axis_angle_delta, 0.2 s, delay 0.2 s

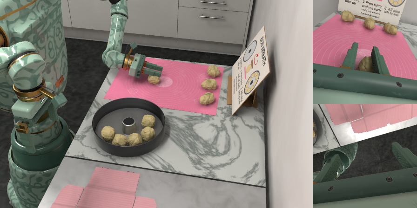R 342 -418 308, 0 0 -100, 0 -100 0, 110. L 467 276 47, 97 9 -21, 9 -100 0, 30. Base. Camera 795 -999 964, -20 74 -64, 97 26 0

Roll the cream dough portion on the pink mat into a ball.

right position: 0.0 0.0 0.0
left position: 7.2 -3.4 -0.8; rotation: 0.24 0.80 0.55 0.2
base: 0.0 0.0 0.0
